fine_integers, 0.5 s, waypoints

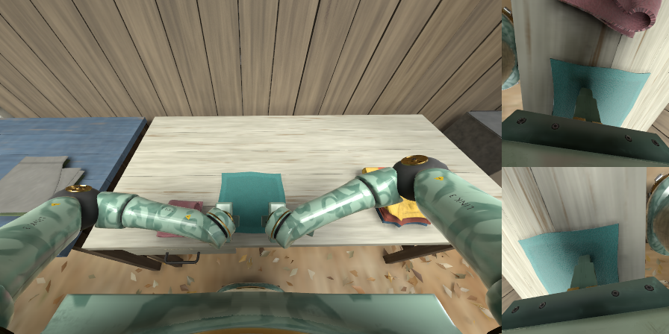R 357 -77 799, 44 1 -90, -90 2 -44, 0. L 359 78 800, 46 -2 -89, 89 0 46, 0. Base. Head 0 52. Camera 136 0 1379, 61 0 -79, 0 -100 0
35703,-7674,79907,-19495,19761,-4415,0,35926,7812,79954,19566,19420,4542,0,0,0,0,-7,9092

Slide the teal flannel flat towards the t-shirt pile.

35827,-7776,82665,-19520,19791,-4396,0,36071,7990,82824,19581,19446,4534,38,4,3,0,-2,9088
